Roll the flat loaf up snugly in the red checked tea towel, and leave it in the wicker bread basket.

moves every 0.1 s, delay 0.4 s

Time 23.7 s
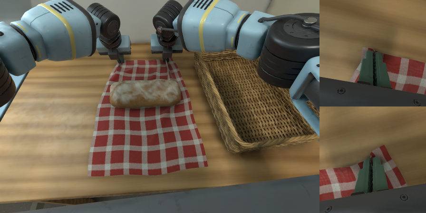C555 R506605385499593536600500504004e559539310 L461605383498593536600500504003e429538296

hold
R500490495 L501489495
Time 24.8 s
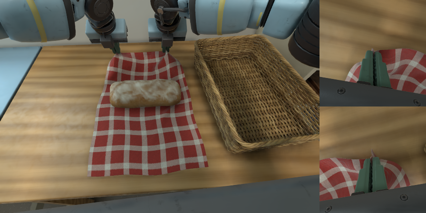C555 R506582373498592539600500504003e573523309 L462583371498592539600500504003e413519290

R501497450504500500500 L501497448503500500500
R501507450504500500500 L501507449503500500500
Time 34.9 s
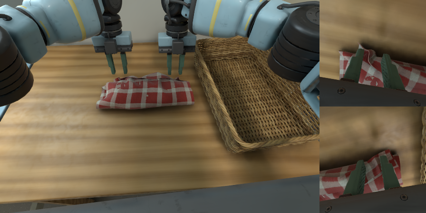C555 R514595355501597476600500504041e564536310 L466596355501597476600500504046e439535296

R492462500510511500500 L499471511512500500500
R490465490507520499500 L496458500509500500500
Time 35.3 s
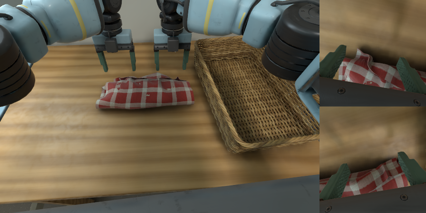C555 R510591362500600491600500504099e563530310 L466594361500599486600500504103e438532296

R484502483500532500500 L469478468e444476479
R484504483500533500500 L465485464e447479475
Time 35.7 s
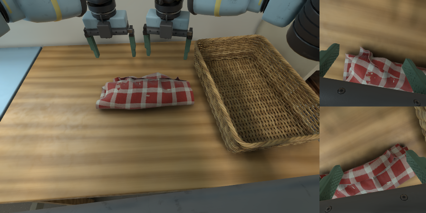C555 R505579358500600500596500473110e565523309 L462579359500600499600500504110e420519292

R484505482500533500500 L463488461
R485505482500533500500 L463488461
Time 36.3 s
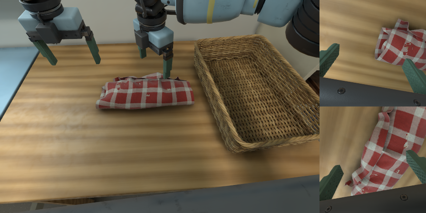C555 R495582346500600500553500415110e563521309 L440569335500600501600500504110e389510273

R494501493500512500500 L489496488
R498502498500504500500 L496500496
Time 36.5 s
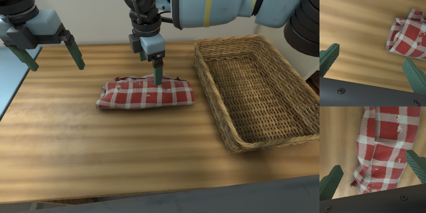C555 R491583342500600500530500405110e561520309 L432566326501600501600499504110e381510265

hold
L500500500
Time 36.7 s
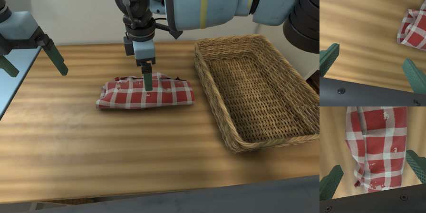C555 R489583339500600500511500401110e559519308 L426564320501600501600499504110e377510259

R500501499500500500500
R502508496500501500500
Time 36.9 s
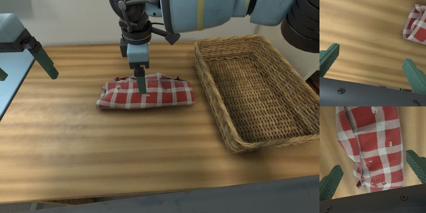C555 R488584338500600500504500400110e559519308 L424564318501600500600499504110e376510258

R505517494500502500500
R505521495500502500500
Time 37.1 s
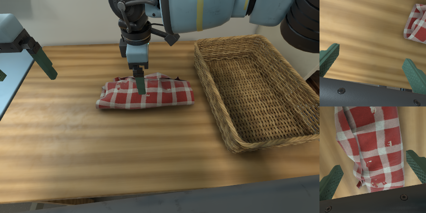C555 R488584338500600500504500400110e559519308 L424564318500600500600500504110e376510258

R502520496
R501518497500501500500
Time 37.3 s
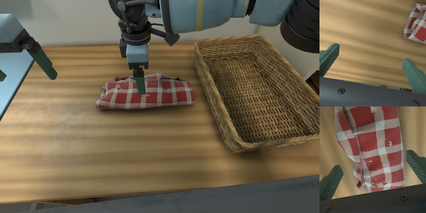C555 R488584337500600500504500400110e559519308 L424564318500600500600500504110e376510258

R501517499
R500517501
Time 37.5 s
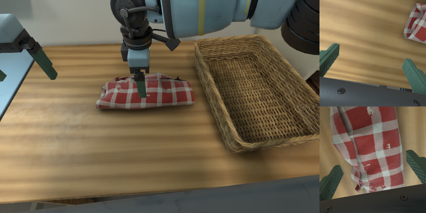C555 R489589336500600500502500400110e561521309 L424564318500600500600500504110e376510258

R500517500
R500517500
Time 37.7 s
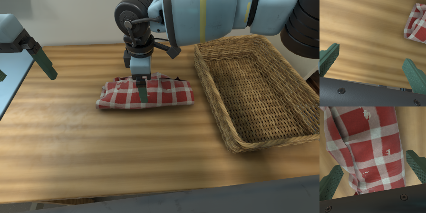C555 R489593335500600500501500400110e561523309 L424564318500600500600500504110e376510258

R500516500
R500510500
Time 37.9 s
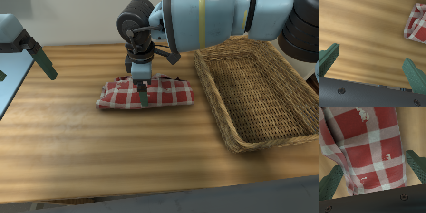C555 R489597335500600500501500400110e561525309 L424564318500600500600500504110e376510258

hold
hold
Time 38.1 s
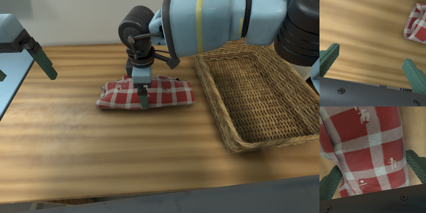C555 R489600335500600500501500400110e560527310 L424564318500600500600500504110e376510258

hold
hold
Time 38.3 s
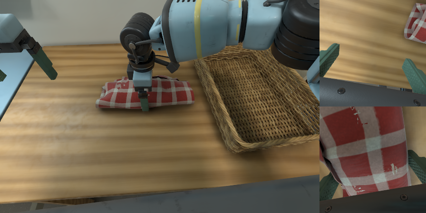C555 R489604335500600500501500400110e560529310 L424564318500600500600500504110e376510258

R500500500500500500497
hold
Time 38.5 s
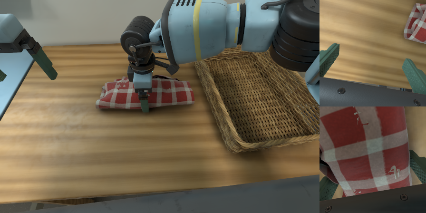C555 R489604335500600500501500400110e560529310 L424564318500600500600500504110e376510258

R500500500500500500497
R500500500500500500497
R500500500500500500497
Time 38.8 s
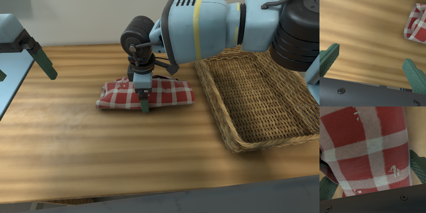C555 R489604335500600500501500400108e560529310 L424564318500600500600500504110e376510258

R500501500500500500497
R500501500500500500497
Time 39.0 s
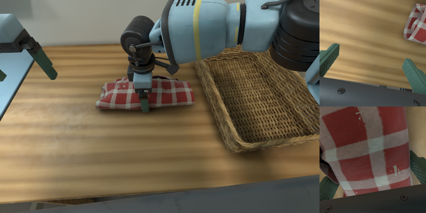C555 R489604335500600500501500400105e560529310 L424564318500600500600500504110e376510258

hold
R500499500500500500497
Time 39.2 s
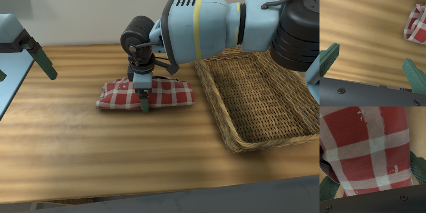C555 R489604335500600500501500400103e560529310 L424564318500600500600500504110e376510258

R500486500
R500470500500500500497
R500455500500500500497
R500447499
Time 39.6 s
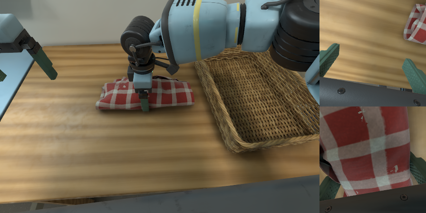C555 R489604335500600500501500400102e560529310 L424564318500600500600500504110e376510258

R504444500500498500497
R511447500500494500500
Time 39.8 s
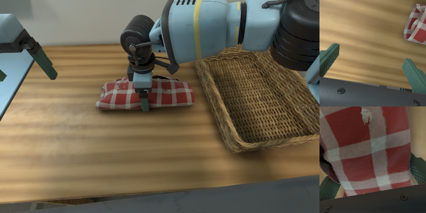C555 R489600335500600500501500400101e561526309 L424564318500600500600500504110e376510258

R529462500500483500497e527479495
R547480501500473500500e544488495
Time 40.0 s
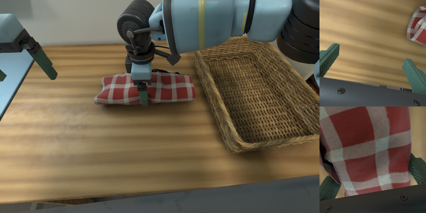C555 R489590335500600500501500400100e562520309 L424564318500600500600500504110e376510258

R558492502499468500500
R560498501499466500500
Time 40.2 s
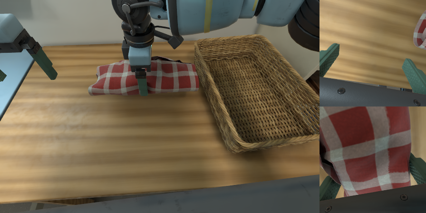C555 R491578335500600500503500400100e564515308 L424564318500600500600500504110e376510258

R559500500499466500500
R558499500500466499500
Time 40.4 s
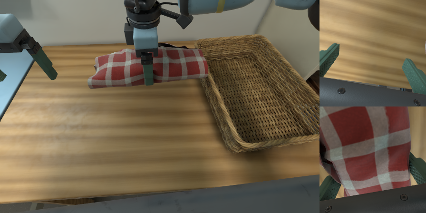C555 R498571335500600500519500402100e574512307 L424564318500600500600500504110e376510258

R558499501500467499500e546505482
R559499501499467500500e546505478
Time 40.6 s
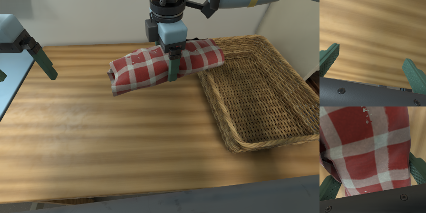C555 R511570336500600500542500409100e586513305 L424564318500600500600500504110e376510258

R559498501499466500500e544508476
R559498501500466500500e540509475
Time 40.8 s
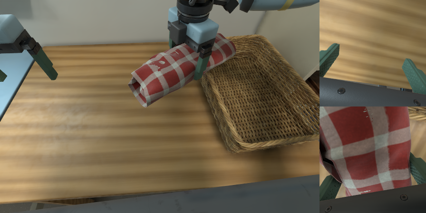C555 R524570336499600500564500423101e597515302 L424564318500600500600500504110e376510258

R558499501500466500500e536508474
R557500500500466500500
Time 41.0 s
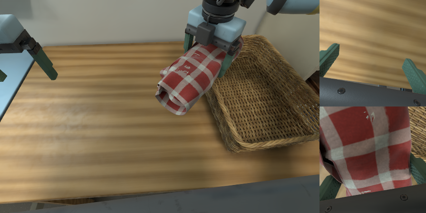C555 R537570337500600500581500441101e607516297 L424564318500600500600500504110e376510258

R549512500500471499500
R538526500499478499500
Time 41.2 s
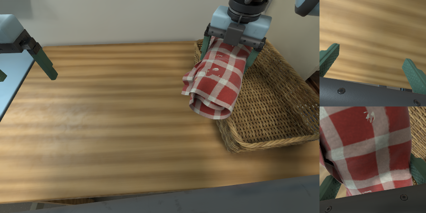C555 R550570337500600500593500464101e616519291 L424564318500600500600500504110e376510258

R522538501499488500500
R508544501500496500500
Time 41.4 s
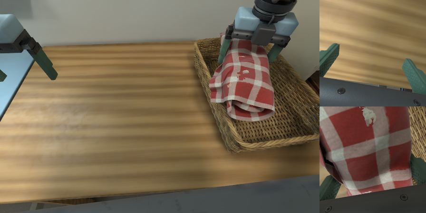C555 R562570337499600500599501489101e624521285 L424564318500600500600500504110e376510258

R499542500e500512502
R495536499e498508503
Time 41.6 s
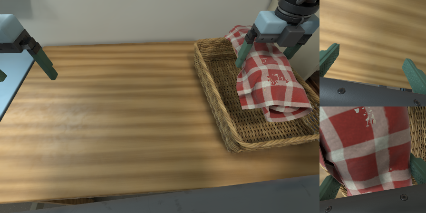C555 R572573337500600500600500509101e628524282 L424564318500600500600500504110e376510258

R490526499
R487519498
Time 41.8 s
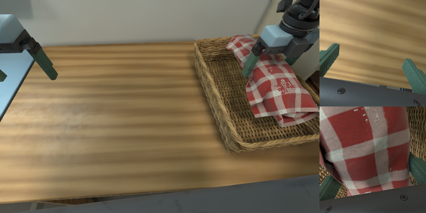C555 R576582338500600499599500515101e629528281 L424564318500600500600500504110e376510258

R486516497
R487514497
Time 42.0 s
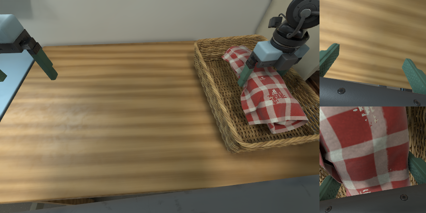C555 R576591338500600500599500516101e629530282 L424564318500600500600500504110e376510258

R491509498
hold
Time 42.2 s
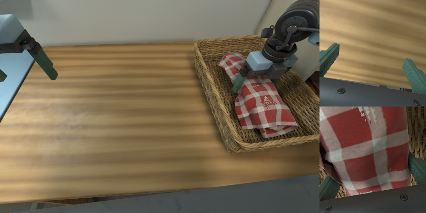C555 R574597337500600500599500516101e628532283 L424564318500600500600500504110e376510258

hold
hold
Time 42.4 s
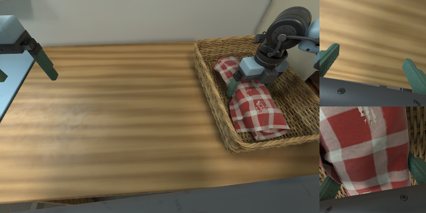C555 R571601337500600500599500516101e626533285 L424564318500600500600500504110e376510258

hold
R499504499500500501510
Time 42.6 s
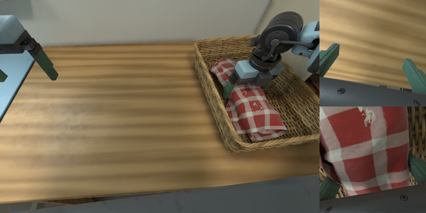C555 R569601337501600500599499516101e626533285 L424564318500600500600500504110e376510258

hold
R500502500
hold
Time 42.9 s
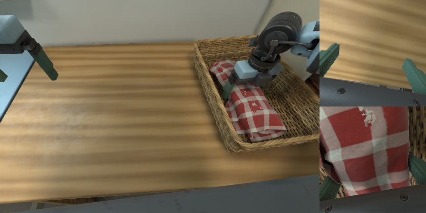C555 R569601337501600500599499516101e626533285 L424564318500600500600500504110e376510258

R501494500
R500484500
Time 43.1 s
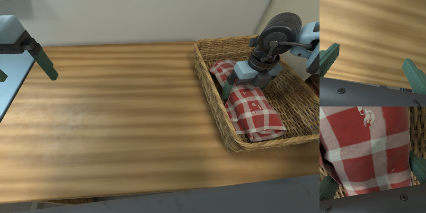C555 R569603336500600500599499516110e626533285 L424564318500600500600500504110e376510258

R500475500
R500471499
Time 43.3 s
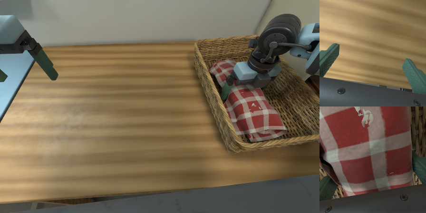C555 R569602336500600500599500516110e626533285 L424564318500600500600500504110e376510258

R500467495
R500461490e504484494 Le500501500
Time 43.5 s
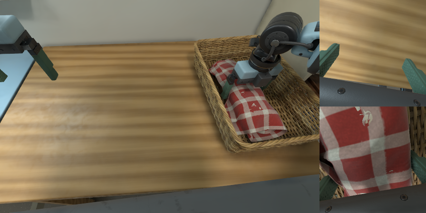C555 R569599336500600500599500516110e626533285 L424564318500600500600500504110e376510258

R501455486e504480492
R501451483
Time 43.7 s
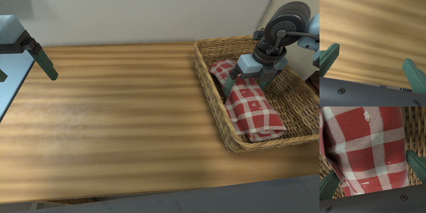C555 R569593336500600500599500516110e627531284 L424564318500600500600500504110e376510258

R500454484
R500462486
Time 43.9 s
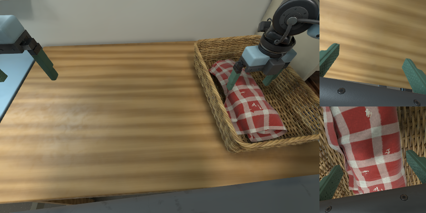C555 R569585334500600500599500516110e628527283 L424564318500600500600500504110e376510258

R500474490
R500488496
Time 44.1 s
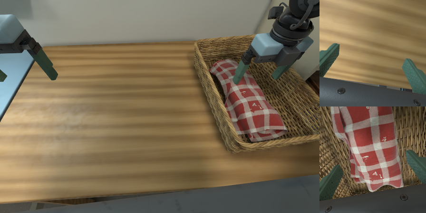C555 R569574331500600501599500516110e629523280 L424564318500600500600500504110e376510258

hold
hold
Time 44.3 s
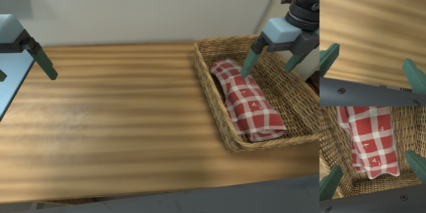C555 R569565327500600501599500516110e630520279 L424564318500600500600500504110e376510258

hold
hold
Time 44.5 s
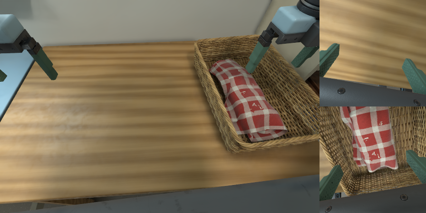C555 R569562326500600500599500516110e630519279 L424564318500600500600500504110e376510258

hold
hold
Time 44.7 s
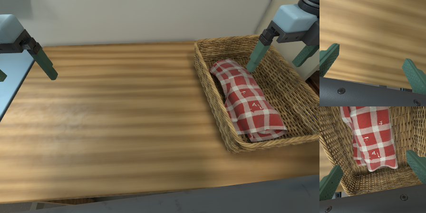C555 R569562326500600500599500516110e630519279 L424564318500600500600500504110e376510258

hold
hold
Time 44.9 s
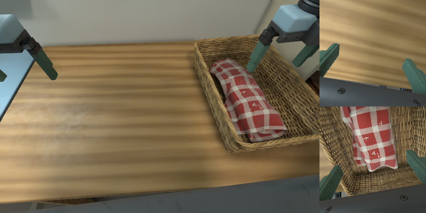C555 R569562326500600500599500516110e630519279 L424564318500600500600500504110e376510258

hold
hold
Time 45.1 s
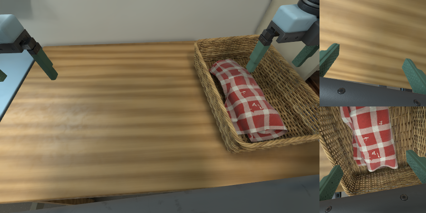C555 R569562326500600500599500516110e630519279 L424564318500600500600500504110e376510258

hold
hold
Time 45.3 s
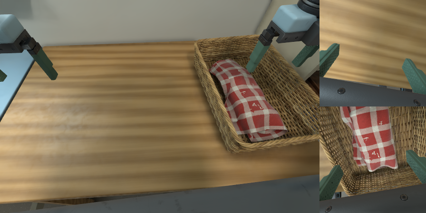C555 R569562326500600500599500516110e630519279 L424564318500600500600500504110e376510258

hold
hold
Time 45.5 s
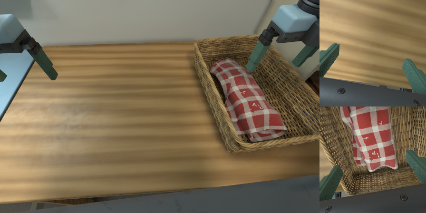C555 R569562326500600500599500516110e630519279 L424564318500600500600500504110e376510258

done
